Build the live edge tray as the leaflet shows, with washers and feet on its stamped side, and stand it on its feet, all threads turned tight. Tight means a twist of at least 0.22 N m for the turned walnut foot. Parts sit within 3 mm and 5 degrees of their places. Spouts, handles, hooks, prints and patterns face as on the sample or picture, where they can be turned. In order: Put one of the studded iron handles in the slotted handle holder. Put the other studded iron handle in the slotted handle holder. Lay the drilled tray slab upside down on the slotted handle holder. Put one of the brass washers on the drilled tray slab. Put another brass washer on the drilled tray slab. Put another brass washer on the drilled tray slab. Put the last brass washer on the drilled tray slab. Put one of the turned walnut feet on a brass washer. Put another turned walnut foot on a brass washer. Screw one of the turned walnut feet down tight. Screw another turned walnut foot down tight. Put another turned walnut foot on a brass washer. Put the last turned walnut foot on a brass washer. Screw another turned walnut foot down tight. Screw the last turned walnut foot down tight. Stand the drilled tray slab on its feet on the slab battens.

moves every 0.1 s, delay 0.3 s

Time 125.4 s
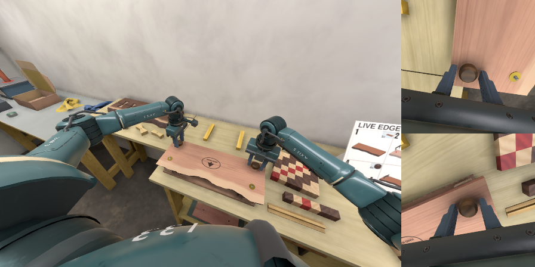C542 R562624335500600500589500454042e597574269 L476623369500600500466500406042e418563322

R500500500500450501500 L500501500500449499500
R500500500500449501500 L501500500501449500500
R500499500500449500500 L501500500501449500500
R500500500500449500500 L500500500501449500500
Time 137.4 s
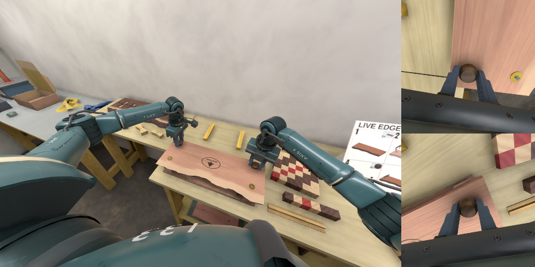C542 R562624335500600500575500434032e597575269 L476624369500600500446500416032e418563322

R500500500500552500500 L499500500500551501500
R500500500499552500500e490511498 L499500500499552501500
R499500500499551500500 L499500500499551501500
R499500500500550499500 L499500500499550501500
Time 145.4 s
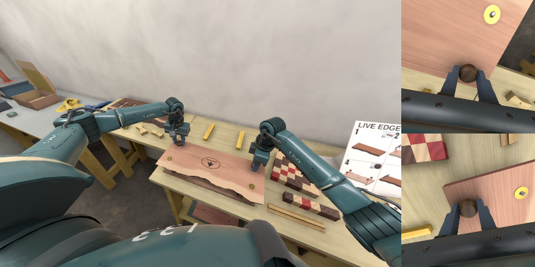C542 R562625335500600500450500414032e592582268 L476624369501600500407500536032e417560322

L499500500500500501500
hold
R500500500500500500510 L499500500500500501510
hold
hold
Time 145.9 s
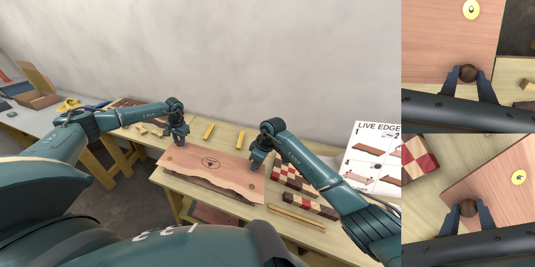C542 R562625335500600500433500426032e591583267 L476624369501600500416501555032e417560322

hold
R500500500500498500500 L501500500500498500500
R500500500500482500500 L501500500500482500500
R500500500500462500500 L500500500501462500500
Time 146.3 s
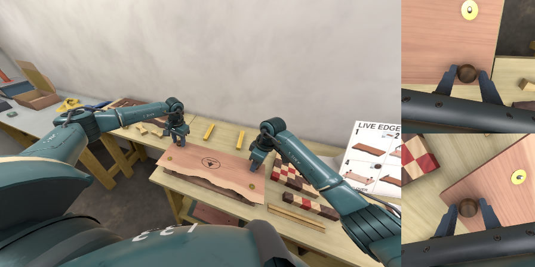C542 R562625335500600500433500426042e591583267 L476624369500600500416500555042e417560322

R500500500500451500500 L500500500501452500500
R500500500500448500500 L500500500500449499500
R500500500500449500500e505493502 L500500500500448499500
R500500500499449500500 L500500500501448500500
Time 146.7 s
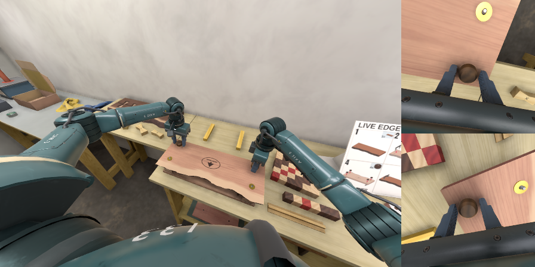C542 R562625335500600500457500410042e592581268 L476624369500600500404500529042e418561322

R500500500499448500500 L500500500501448500500
R501500500500448501500 L500500500501448499500
R500500500500448501500 L500501500500449499500
R500500500500448500500 L500500500500449500500
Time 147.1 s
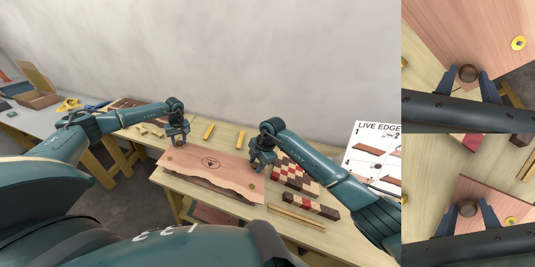C542 R562625335500600500533500406042e595578269 L476624369500600500412500453042e418562322

R500500500500448500500 L500500500500448500500
R500500500500449501500 L500500500501448500500
R500500500500449501500 L500500500501449500500e500500500
R500500500500448500500 L501500500501449500500
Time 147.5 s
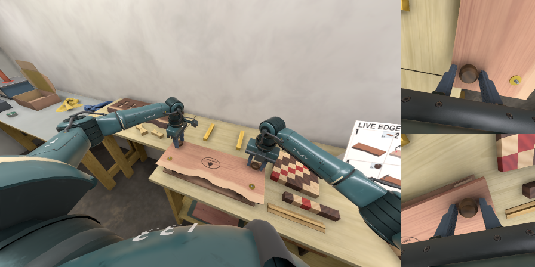C542 R562625335500600500590500457042e597573270 L476624369500600500471500404042e418564322

R500500500500448500500 L500500500501448499500
R500500500500448500500 L500501499500448499500
R500499500500448501500 L500500500500449500500
R500500500500448501500e501497501 L500500500500449500500
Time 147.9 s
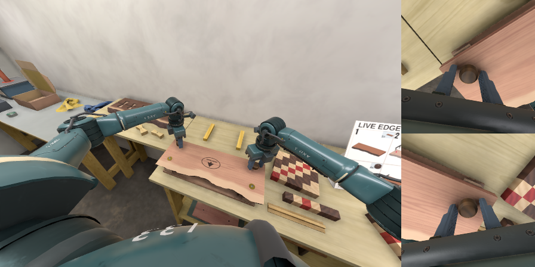C542 R562625335500600500594500534042e599570270 L476624369500600500547500412042e418565321

R501500500500448500500 L500500500501448500500
R500500500500449500500 L500500500501448500500
R500500500500449500500 L501500500501449500500
R500500500500448500500 L500500500500449500500
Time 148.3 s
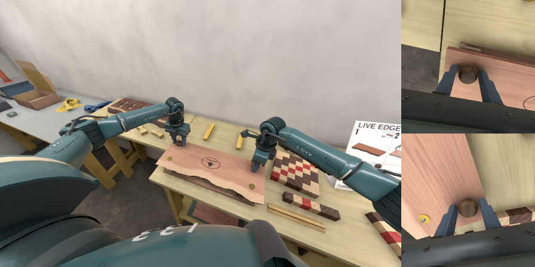C542 R562625335500600500542500591042e600567271 L476624369500600500596500471042e418567321

R500500500500448500500 L500500500500449500500
R500500500499448500500 L500500500501448500500
R500500500499448500500 L500500500501448500500
R500500500500449501500 L501500500501449499500
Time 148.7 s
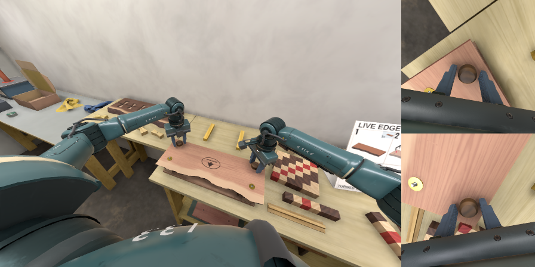C542 R562625335500600500465500594042e600564271 L476624369500600500588500547042e419569320

R500500500500449501500 L500500500500449499500
R500500500500449500500 L500500500500450500500
R500500500500466500500 L500500500500466500500
R500500500500487500500 L500500500500486500500
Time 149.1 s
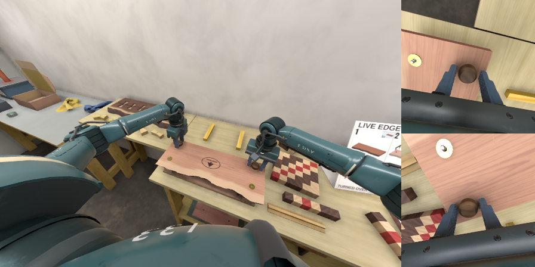C542 R562625335500600500409500542042e601562272 L476624369500600500529500596042e420571319

hold
R500500500500500500486 L500500500500500500485
R500500500
hold
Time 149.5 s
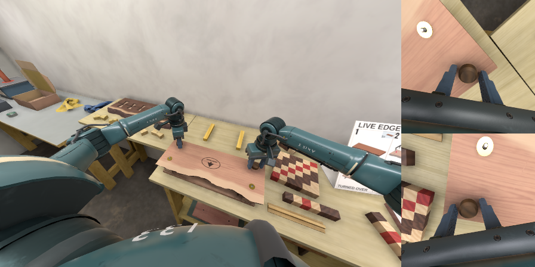C542 R562625335500600500400500493042e601560272 L476624369500600500479500598042e420573319

L500500500
R500500500500501500491 L500500500500502500490
R500500500500518500500 L500500500500517500490
R500500500500539500500 L500500500500536500490
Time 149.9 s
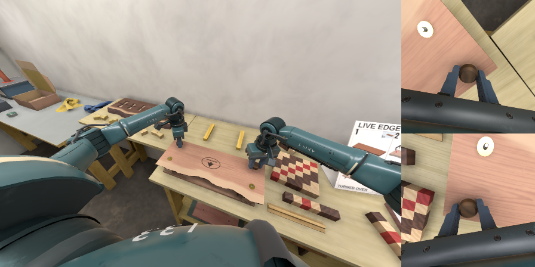C542 R562625335500600500400500492032e601560272 L476624369500600500479500598032e420573319

R500500500500550500500 L500500500500546500500
R500500500500552500500e499508498 L500500500500548501500
R500500500500552499500 L500500500499549501500
R501500500500552499500 L500500500499549500500
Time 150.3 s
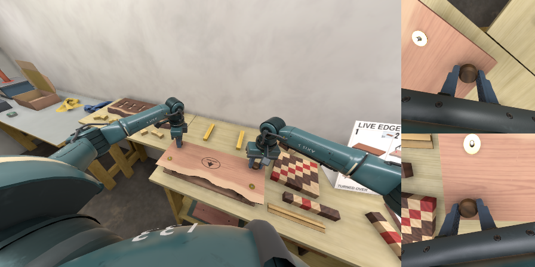C542 R562625335500600500402500521031e601561272 L476624369500600500506500600032e420572319

R501500500500552500500 L499500500499549500500
R501500500500552500500 L499500500499549501500
R501500500500552499500 L499500500499549501500
R500500500500552499500 L499500500499548501500
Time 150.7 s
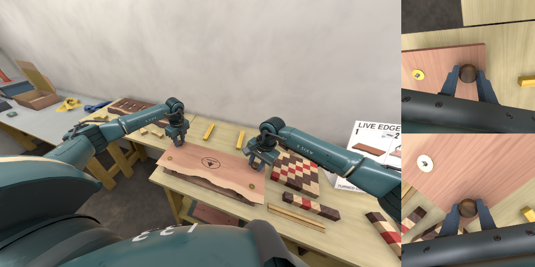C542 R562625335500600500446500584031e600564272 L476624369501600500572499570032e419570320

R500500500500553500500 L499500500500548501500
R500500500500552500500 L499500500500548501500
R500500500500552500500 L500500500500549501500
R500500500500553500500e497510498 L500500500500549501500
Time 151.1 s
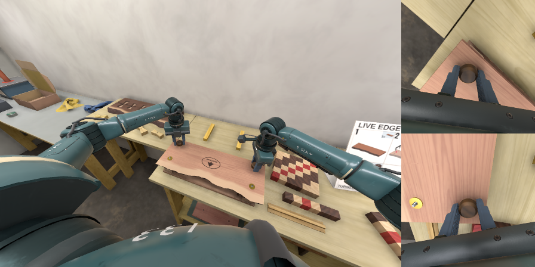C542 R562625335500600500523500597031e600566271 L476624369501600500600499503032e418568320

R500500500500552499500 L500500500500548501500
R500500499500552499500 L500500500500549501500
R500500499500552500500 L500500500500549501500
R500500500500551500500 L500500500500548501500
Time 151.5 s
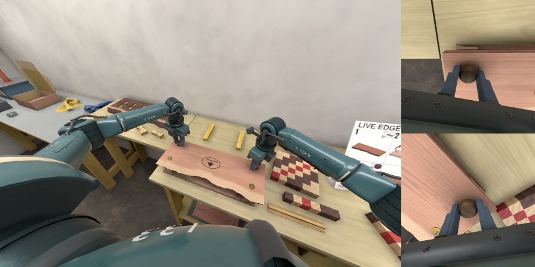C542 R562625335500600500586500552031e599569270 L476624369501600500576499435032e418566321

R500500500500543499500 L500500500500542501500
R500500500500534499500 L500500500500533501500
R500500500500529499500 L500500500500529500500
R500500500500528500500 L500500500500528500500
